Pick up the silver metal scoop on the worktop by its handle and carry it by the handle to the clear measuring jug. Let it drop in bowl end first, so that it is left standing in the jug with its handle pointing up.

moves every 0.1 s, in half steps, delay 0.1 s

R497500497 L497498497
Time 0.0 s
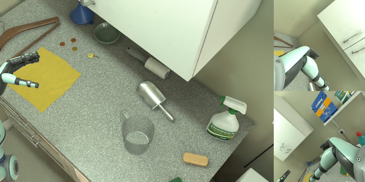C561 R529724272439517577578496562096t515488623i521606624m504606625r487607622e513737141 L429733399599504515515492402096t515512623i521394624m504394625r487393622e391807340

L508504498503502503500t500499500i500501500r500503500
L527516500505508509500t500492502i500504501m500503500r500506500
L551530503508514514500t500499500i500501500m500502500r500501500
L575540505510518520500t500498501i500503501m500505500r500502500
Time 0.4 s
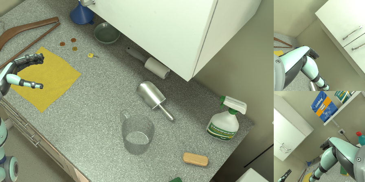C561 R529724272439517577578496562096t515488623i521606624m504606625r487607622e513737141 L436737400599510510510496401096t515507624i521397625m504396625r488397622e391808338

L587544505513518523500t500497500i500505500m500505500r500504500
L594542507513520523500m500505500
L596538507513520523500t500495500i500505500m500505500r500505500
L594536507513518523500t500493501i500504501m500503500r500506500
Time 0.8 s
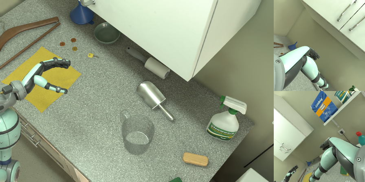C561 R529724272439517577578496562096t515488623i521606624m504606625r487607622e513737141 L456747401596526497495506400087t515504624i521403625m504402625r488402622e393808338

L596536507513518523500t500482501i500510501m500506500
L598534506513518523500t500498500i500503500m500503500r500502500
L598532506513518523500t500500499i500502499m500505500r500503500
L597532509513518521500t500499500i500501500m500502500r500506500
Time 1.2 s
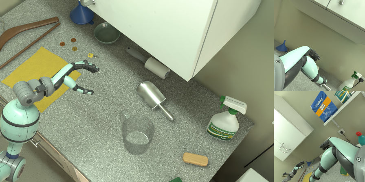C561 R529724272439517577578496562096t515488623i521606624m504606625r487607622e513737141 L477756402589544487480513403073t515496625i521409626m504407625r488407622e398804344

L597534509513518521500t501485500i500508501m500505500
L596536507513518523500t500500499i500502500m500502500r500501500
L595536505513520523500t500501499i500502499m500505500r500503500
L596538507513520523500t499503499i500501499m500505500r500504500
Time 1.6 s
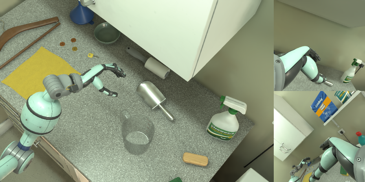C561 R529724272439517577578496562096t515488623i521606624m504606625r487607622e513737141 L498765404578560480463517409064t515491624i521414626m504411625r488412622e406798350

L596540507513518523500t500497500i500504500m500505500r500505500
L593544505513518523500t500498500i500501500m500501500r500505500
L590548502514520525500t500488500i500507500m500503500r500506500
L588552501514522525500t500499500i500502500m500502500r500501500
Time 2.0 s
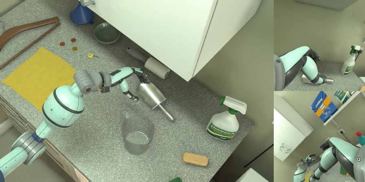C561 R529724272439517577578496562096t515488623i521606624m504606625r487607622e513737141 L519776405561575476447517417055t515487624i521418625m504416625r488419622e418789355

L582556501516522525500t500498500i500504500m500505500r500503500e562430525
L573562499516520525500t500499500i500503500m500505500r500503500e558426526
L561568501516520526500t500495500m500501500
L553572497514520525500t501486498i500508499m500503499
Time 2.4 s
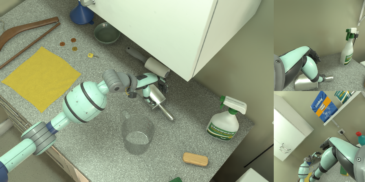C561 R529724272439517577578496562096t515488623i521606624m504606625r487607622e513737141 L534791406541588476431513429047t515483624i521422625m504421625r488422622e428777359

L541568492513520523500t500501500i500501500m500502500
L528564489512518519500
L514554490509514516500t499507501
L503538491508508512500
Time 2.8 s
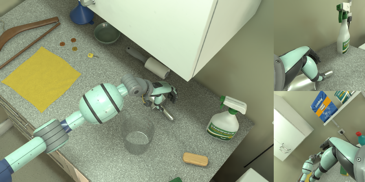C561 R530724272439517577578496562096t515488623i521606624m504606625r487607622e513737141 L541807405524595479420507440045t515483624i521424625m504423625r488422622e439770356

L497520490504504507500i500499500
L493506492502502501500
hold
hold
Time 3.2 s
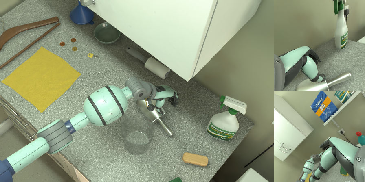C561 R529724272439517577578496562096t515488623i521606624m504606625r487607622e513737141 L542810405520596481418506442046t515484625i521423625m504423625r488422622e440769355

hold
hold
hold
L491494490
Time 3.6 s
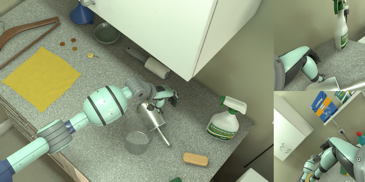C561 R529724272439517577578496562096t515488623i521606624m504606625r487607622e513737141 L542810405520596481419506442046t515484625i521423625m504423625r488422622e440769355

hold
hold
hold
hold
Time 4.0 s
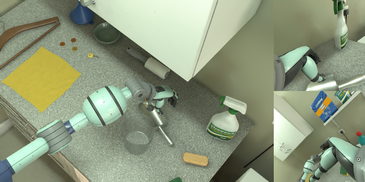C561 R529724272439517577578496562096t515488623i521606624m504606625r487607622e513737141 L542810405520596481419506442046t515484625i521423625m504423625r488422622e440769355

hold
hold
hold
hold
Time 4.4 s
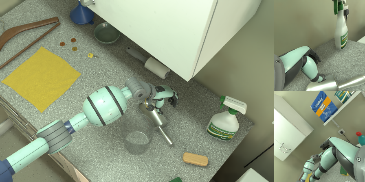C561 R529724272439517577578496562096t515488623i521606624m504606625r487607622e513737141 L542810405520596481419506442046t515484625i521423625m504423625r488422622e440769355

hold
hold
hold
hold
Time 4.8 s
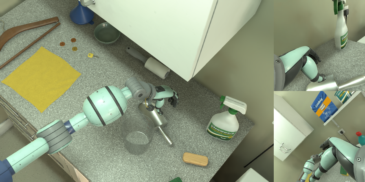C561 R529724272439517577578496562096t515488623i521606624m504606625r487607622e513737141 L542810405520596481419506442046t515484625i521423625m504423625r488422622e440769355

hold
L498492478500502506500
L503488460498504513500
L508486437498508520500
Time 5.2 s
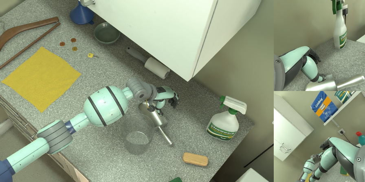C561 R529724272439517577578496562096t515488623i521606624m504606625r487607622e513737141 L543809401516597480418501443046t515484625i521423625m504423625r488422622e442768355

L509488418497510526500
L505492413497510530500e553440474
L499498419497510530500e549434477
L491502442497508526500e550436472
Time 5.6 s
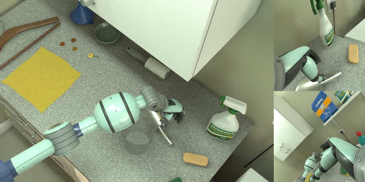C561 R529724272439517577578496562096t515488623i521606624m504606625r487607622e513737141 L545809385494597477415483450046t515484625i521423625m504423625r488422622e448762352

L487506458498506520500e555442467
L486504473498504515500e550448464
L486500481499504511500
L483502486
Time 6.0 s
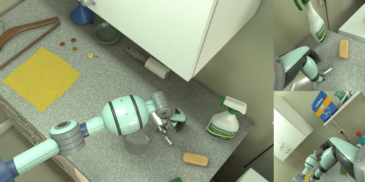C561 R529724272439517577578496562096t515488623i521606624m504606625r487607622e513737141 L544811380481595476416471453046t515484625i521423625m504423625r488422622e454755348

hold
R499498496
hold
hold
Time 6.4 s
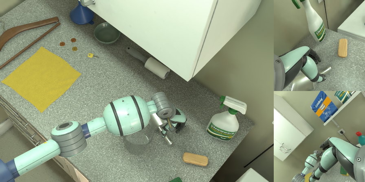C561 R529724272439517577578496562096t515488623i521606624m504606625r487607622e513737141 L544811380480595476416471454046t515484625i521423625m504423625r488422622e454755348

hold
L483508486499498498500t500496500i500503500m500504500r500503500
L480522483497498497500t500494500i500505500m500505500r500505500
L478530484i500505500m500505500r500505500e507498494
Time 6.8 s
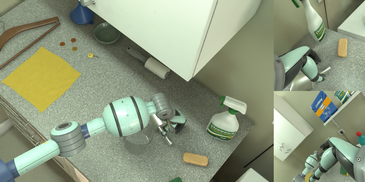C561 R530724272439517577578496562096t515488623i521606624m504606625r487607622e513737141 L543813378481595475416471453040t515481625i521425625m504426625r488425622e452759349

L481526485t500495500i500505500m500505500r500505500e508490493
L484514490t500495500i500505500m500505500r500505500e514486490
L488510487t500495500i500505500m500504500r500505500e520488484
L489502491t500495499i500503500m500501500r500503500
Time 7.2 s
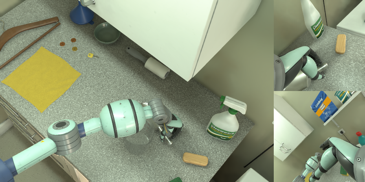C561 R529724272439517577578496562096t515488623i521606624m504606625r487607622e513737141 L542819377481595475416471453028t515475625i521432625m504432625r488431622e450760351

Lt500499500i500501500m500501500
L489494493
Lt500500501i500502500m500502500r500502500
Lt500496500i500505500m500505500r500505500
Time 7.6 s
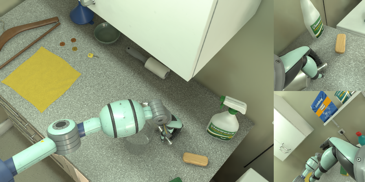C561 R529724272439517577578496562096t515488623i521606624m504606625r487607622e513737141 L542819377481595475416471453025t515474625i521433625m504433625r488433622e449760352

L489496493t500495499i500502500m500501500
Lt501489497i500505499m500503499
L489496493t502483495i500509497m500505498r500504500
Lt502481494i500512496m500506498r500504500
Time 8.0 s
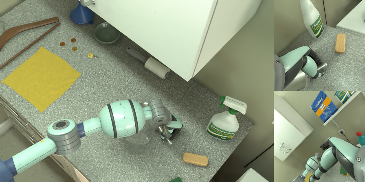C561 R529724272439517577578496562096t515488623i521606624m504606625r487607622e513737141 L542819377481595475416471453018t515468624i521436625m504436625r488437622e449760352

Lm500506498r500504499
Lt501482494i499512496r500504498
Lt501483494
Li499511497
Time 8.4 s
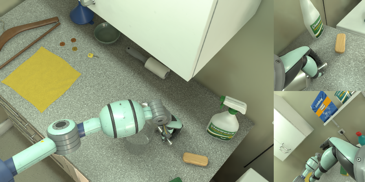C561 R529724272439517577578496562096t515488623i521606624m504606625r487607622e513737141 L542819377481595475416471453017t516468624i521437625m504437625r487439621e449760352

Lt500484495m500504499r500502499
L490492495499500498500t501481494i500512496m500505498
L491482497496498495500t501475490i500516494m500507497r501503499e521476492
L492470500491498490500e512472498
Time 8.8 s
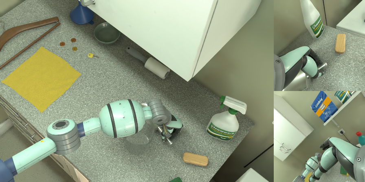C561 R530724272439517577578496562096t515488623i521606624m504606625r487607622e513737141 L542819377483595473416472453016t516468624i521437625m504437625r487439621e449759353

L495450510487496485500t501474490i499517494m500508497e507472502
L495442512482494480500r500504499
L493436519478492475500
L492436523475490474500
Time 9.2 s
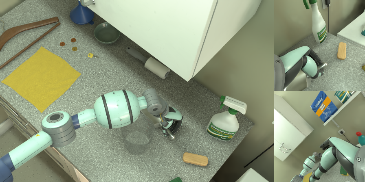C561 R529724272439517577578496562096t515488623i521606624m504606625r487607622e513737141 L543807381498592461415478453016t515468624i521437625m504437625r488439622e443757358

L487440527474490475500
L483444526473490473500
L477448528475490472500
L475450526475490472500
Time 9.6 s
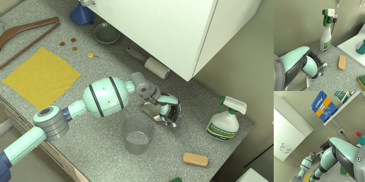C561 R530724272439517577578496562096t515488623i521606624m504606625r487607622e513737141 L542796387518581445415486450016t515468624i521437625m503438625r487439622e436759363

L471448529475490472500
L468442533475490472500
L466432533475492474500
L464422532475492474500
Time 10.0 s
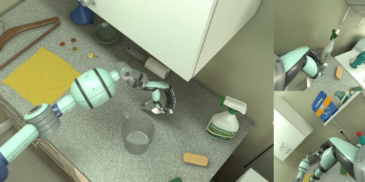C561 R529724272439517577578496562096t515488623i521606624m504606625r487607622e513737141 L537783395538564433416493446016t515468624i521437625m503438625r487439622e429762367

L461412529475490474500
L458406527475490474500
L457400523475492474500
L457402515476492476500
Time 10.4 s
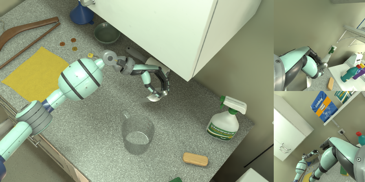C561 R529724272439517577578496562096t515488623i521606624m504606625r487607622e513737141 L530763401553542426419499441016t515468624i521437625m503438625r487440622e422763370

L454404506476492476500
L451408498475490474500
L448420480475490472500
L446434460475492472500
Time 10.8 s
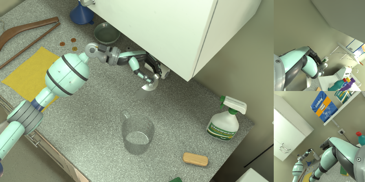C561 R530724272439517577578496562096t515488623i521606624m504606625r487607622e513737141 L521743401564517425424503436016t515468624i521437625m503438625r487440621e412769370

L446456437475492474500e452560481
L446476418476492476500
L453496414480494481500
L464506423485496486500
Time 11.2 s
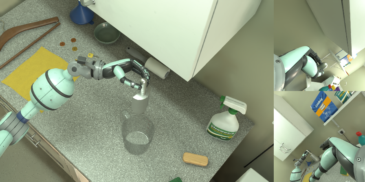C561 R529724272439517577578496563096t515488623i521606624m504606625r487607622e513737141 L511737386569494428429505430016t515468624i521437625m503438625r487440621e397784365

L476510440491498490500
L485510457494500493500
L491504476
L495500491499500498500
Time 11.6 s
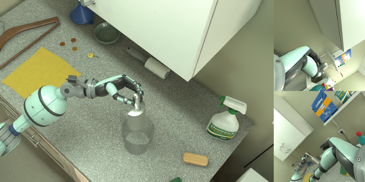C561 R529724272439517577578496562096t515488623i521606624m504606625r487607622e513737141 L507739377570486430430505429016t515468624i521437625m503438625r487440621e392790360

hold
hold
L499514498
L499534498498500499500
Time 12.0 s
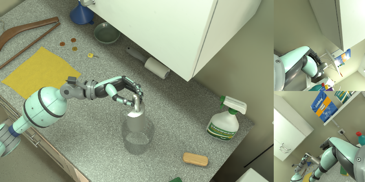C561 R529724272439517577578496562096t515488623i521606624m504606625r487607622e513737141 L507740377570486430430505429016t515468624i521437625m503438625r487440621e392791360

L499556498t500474490m501508497r501504498
L499570498498500501500
L499578498498500501500
L498580499
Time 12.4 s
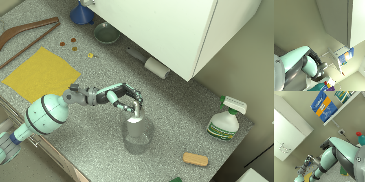C561 R529724272439517577578496562096t515488623i521606624m504606625r487607622e513737141 L508754378570485430430504429016t515468624i521437625m504438625r488440621e392798353

L498578499m501507497r500503499
L499576496
L499564496
L498552499
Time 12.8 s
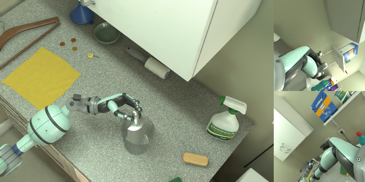C561 R529724272439517577578496562096t515488623i521606624m504606625r487607622e513737141 L508771377570484430430504429016t515468624i521437625m505438625r488440621e393804345

L498536499
L497524497
L497510497
L498502499
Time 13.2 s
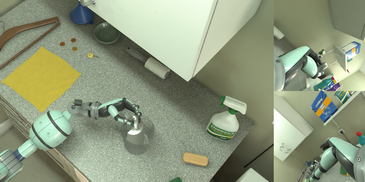C561 R529724272439517577578496562096t515488623i521606624m504606625r487607622e513737141 L508777377570484430430504429016t515468624i521437625m505438625r488440621e393806342

hold
hold
Lt500480493i499513496m500506498r500502499
Lt500493498i500504499m500502499r500501500
Lt500501500i500499500m500499500r500499500
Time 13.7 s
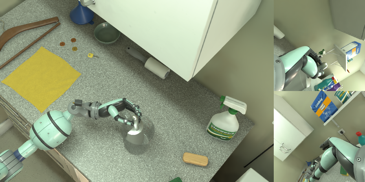C561 R529724272439517577578496562096t515488623i521606624m504606625r487607622e513737141 L508777378570485430430504429017t515469624i521437625m505438625r488439621e394806342

hold
Li500499500m500499500r500499500
Lt500500499m500499500r500499500
Lt500502500i500497500m500497500r500497500
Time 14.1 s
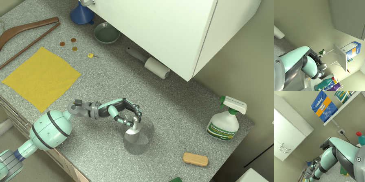C561 R529724272439517577578496562096t515488623i521606624m504606625r487607622e513737141 L508777378570485430430504429021t515471624i521435626m505436625r488438621e394806342

Lt500507500i500493500m500494500r500492500
Lt500508500i500493500m500493500r500491500
Lt500505500i500496500
hold
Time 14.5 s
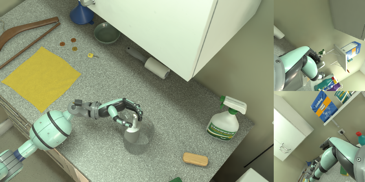C561 R529724272439517577578496562096t515488623i521606624m504606625r487607622e513737141 L508777378570485430430504429035t515478624i521428626m505429625r488429621e394806342

hold
Lt500501500i500499500m499499500r500498501
L489496505t500503500i500497500m499497500r500497501
L479494515t500502500i500498500m500498500
L469488522t500504500i500496500m500496500r500496500
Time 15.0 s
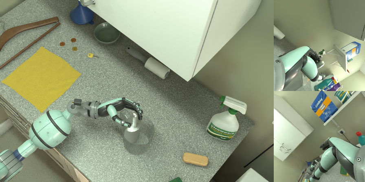C561 R530724272439517577578496562096t515488623i521606624m504606625r487607622e513737141 L506777379570485430430504429040t515480624i521426626m504426625r488426622e393806343

L461482529t500502500i500499500m500499500r500498500
L449472532t500504500i500496500m500496500r500496500
L440464530t500501500i499499500m500499500r500499500
L438456525t501504500i499496500m500496500r500496500e473476529
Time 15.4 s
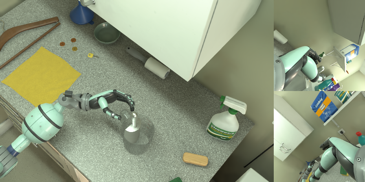C561 R529724272439517577578496562096t515488623i521606624m504606625r487607622e513737141 L496772386570485430430504429046t514484624i521423626m504422625r488422622e386803346

L441452518t501501500i500499500m500499500r500499500
L451456511t500504500i500496500m500496500r500496500
L466468504t500507500i500494500m500494500r500493500
L484482501i500494500m500494500
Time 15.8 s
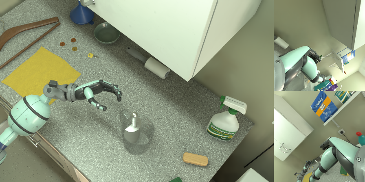C561 R529724272439517577578496562096t515488623i521606624m504606625r487607622e513737141 L486763389570485430430504429055t515488624i521418626m504418625r487417622e378800349

hold
L497498497
L497498497
hold
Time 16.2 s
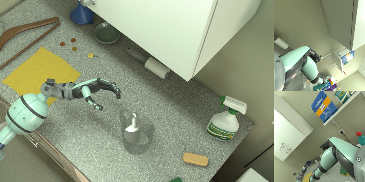C561 R530724272439517577578496562096t515488623i521606624m504606625r487607622e513737141 L486762389570485430430504429062t515492624i521415626m504415625r487414622e378799350

hold
hold
hold
hold
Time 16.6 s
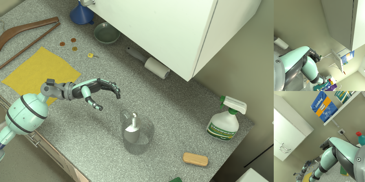C561 R529724272439517577578496562096t515488623i521606624m504606625r487607622e513737141 L486762389570485430430504429062t515492624i521415626m504415625r487414622e378799350

hold
hold
hold
hold
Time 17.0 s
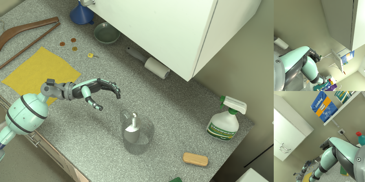C561 R529724272439517577578496562096t515488623i521606624m504606625r487607622e513737141 L486762389570485430430504429062t515492624i521415626m504415625r487414622e378799350

done
